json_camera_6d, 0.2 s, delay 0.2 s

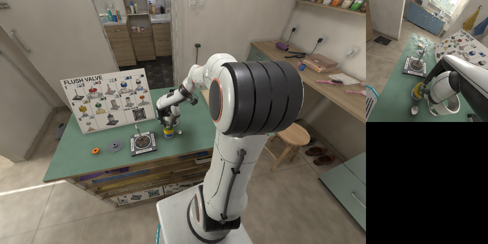R -82 9 734, -6 76 65, -100 -7 0, 6, tips 22 45 176, 23 81 178, 9 64 90, -14 60 79, -31 59 72. Camera 647, 0 -67 -75
{"arm": {"position": [-0.082, 0.009, 0.734], "rotation": [-0.047, 0.646, -0.762, -0.997, -0.073, 0.000], "gripper": 0.006, "thumb": [0.022, 0.045, 0.176], "index": [0.023, 0.081, 0.178], "middle": [0.009, 0.064, 0.090], "ring": [-0.014, 0.060, 0.079], "little": [-0.031, 0.059, 0.072]}}

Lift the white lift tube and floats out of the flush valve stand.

{"arm": {"position": [-0.082, 0.009, 0.734], "rotation": [-0.047, 0.647, -0.761, -0.997, -0.072, 0.001], "gripper": 0.006, "thumb": [0.022, 0.044, 0.176], "index": [0.023, 0.083, 0.178], "middle": [0.009, 0.064, 0.089], "ring": [-0.014, 0.060, 0.079], "little": [-0.030, 0.059, 0.072]}}
